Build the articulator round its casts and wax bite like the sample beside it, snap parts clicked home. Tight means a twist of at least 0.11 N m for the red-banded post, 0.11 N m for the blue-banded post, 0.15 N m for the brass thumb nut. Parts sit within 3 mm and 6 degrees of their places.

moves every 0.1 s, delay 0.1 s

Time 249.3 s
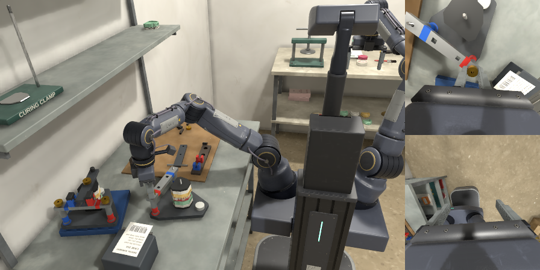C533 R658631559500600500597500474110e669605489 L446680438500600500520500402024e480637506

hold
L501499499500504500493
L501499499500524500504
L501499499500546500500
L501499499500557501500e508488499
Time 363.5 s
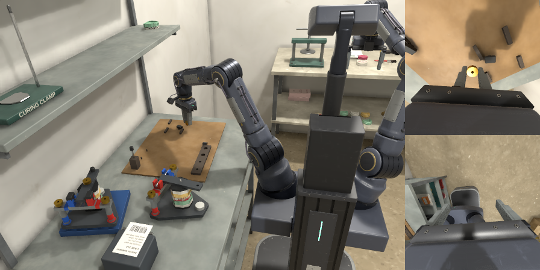C533 R658631559500600500597500474110e668605489 L468692575500600500434500575025e515610517

L500480448500477500500
L500480442500472500500
L500481440500468500500
L500483441499467500500
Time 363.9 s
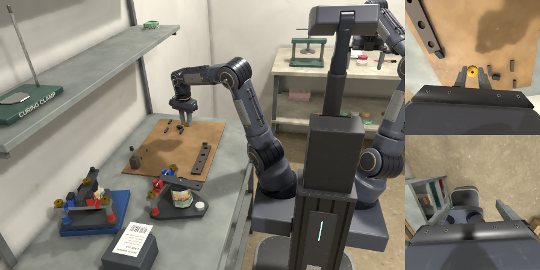C533 R658631559500600500597500474110e668605489 L468683554500600500413499549025e523604500

L499484441499465499500
L499485443500465499500
L500487445500465500500
L500487447499466500500
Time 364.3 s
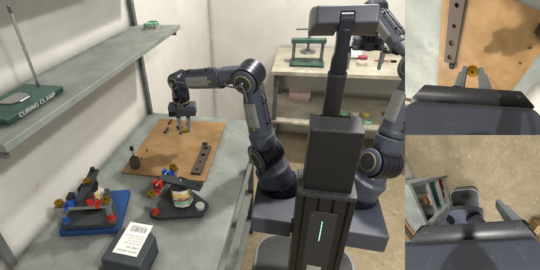C533 R658631559500600500597500474110e668605489 L469677529500600500400500499025e532602486

L499487445499465500500
L499488445500465500500
L500489446500465500500
L499489444499465500500
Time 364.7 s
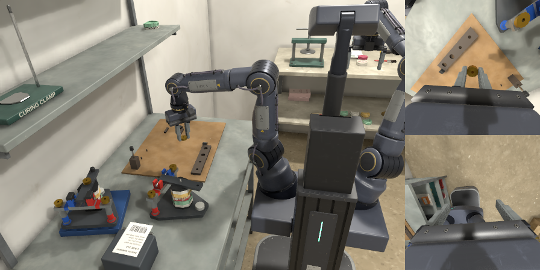C533 R658631559500600500597500474110e668605489 L469671505500600500414500449025e542601481

L499489444499466500500
L499490442500466500500
L499491440500468500500
L499492438499470500500
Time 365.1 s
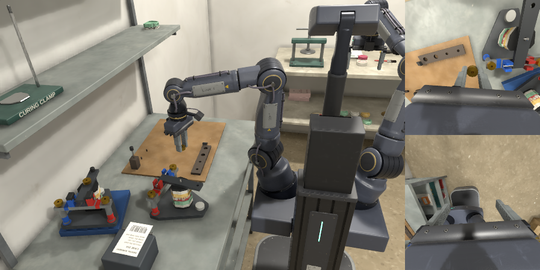C533 R658631559500600500597500474110e668605489 L470667481500600501451500413025e547601483

L499494444499475500500
L499497447499479500500
L499502457500484500500
L499507468500489500500
